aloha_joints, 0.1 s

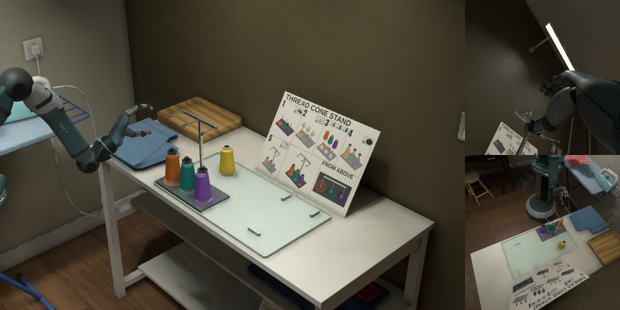R joints -41 41 116 -97 0, 538 432 265, 75 65 -12, 9 8 99, 72, tips 15 4 124, 24 91 125, 6 91 126. Torso joints 554. Base. Camera 1261 -1413 1274, -20 84 -50, 97 22 -1
[-0.711, 0.712, 2.021, -1.687, 0.000, 0.75, 0.015, 0.004, 0.124, 0.024, 0.091, 0.125, 0.006, 0.091, 0.126, 0.554, 0.000, 0.000, 0.000]

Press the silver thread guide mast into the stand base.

[-0.711, 0.677, 2.110, -1.742, 0.000, 0.78, 0.015, 0.002, 0.124, 0.024, 0.092, 0.125, 0.006, 0.092, 0.126, 0.554, 0.000, 0.000, 0.000]
